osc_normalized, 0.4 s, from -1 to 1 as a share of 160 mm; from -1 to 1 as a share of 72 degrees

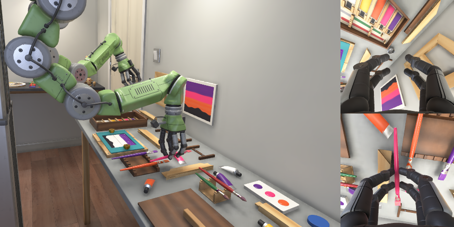R 432 -226 61, 0 -8 -100, -16 98 -8, 5, tips 18 -11 146, 18 10 146, -18 10 146, -18 -12 146. L 507 354 229, 44 -16 -88, 76 60 27, 33, tips 19 24 146, 18 -25 146, -18 -24 147, -18 24 146. Base. Camera 4 -924 419, 49 84 -25, 87 -49 7

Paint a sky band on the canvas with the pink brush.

[0.166, -0.544, 0.028, -0.071, 0.008, 0.143, 1.00, 0.000, 0.000, 0.000, 0.000, 0.000, 0.000, 0.000, 0.000, 0.000, 0.000, 0.000, 0.000, -0.002, 0.000, 0.001, 0.000, 0.000, 0.000, 0.47, 0.000, 0.000, 0.000, 0.000, 0.000, 0.000, 0.000, 0.000, 0.000, 0.000, 0.000, 0.000, 0.000, 0.000, 0.000]
